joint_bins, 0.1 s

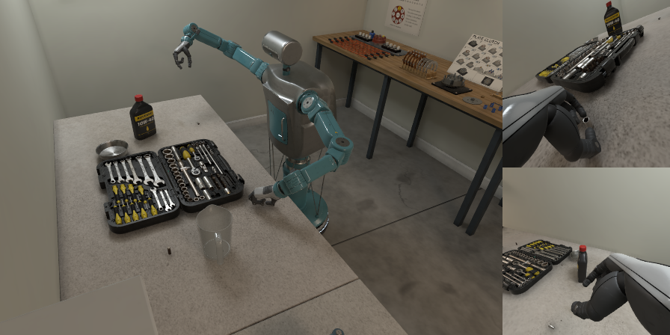R joints 143 76 -100 81 125 -77 18, 520 -393 1141, -5 62 -78, 100 8 0, 21, tips 15 22 124, 15 72 125, 6 44 74. L joints 51 78 -35 69 121 -71 -46, 503 506 856, -8 -28 -96, -86 50 -8, 13, tips 17 -27 106, 17 -67 108, 6 -43 74. Torso joints 192. Base. Camera 1024 1474 1807, -36 -74 -57, -90 43 1

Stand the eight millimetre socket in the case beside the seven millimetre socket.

128 128 128 128 128 128 128 54 128 128 128 128 128 128 128 128 128 125 133 128 137 125 136 123 35 128 128 128 128 128 128 128 128 128 128 128 128 128
